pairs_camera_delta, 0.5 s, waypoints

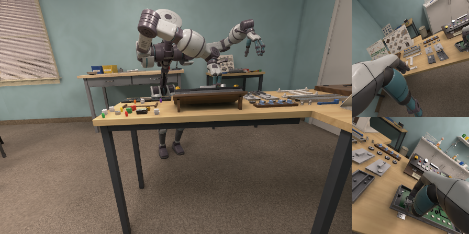R 263 -176 1020, 6 96 26, -12 27 -96, 2, tips 22 42 153, 24 73 155, 9 56 78. L 596 -490 1229, 5 95 31, -30 -28 91, 119, tips 22 14 152, 30 -130 154, 6 -130 154. Base. Camera 969, -5 -95 -31

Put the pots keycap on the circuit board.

R: position x=+0 y=+0 z=+0 grip=+2 thumb thumb_x=+0 thumb_y=-1 thumb_z=+0 index index_x=+0 index_y=+1 index_z=+0 middle middle_x=+0 middle_y=-1 middle_z=+1 | L: position x=+0 y=+0 z=+0 | base forward=+0 left=+0 turn_left=+0.0
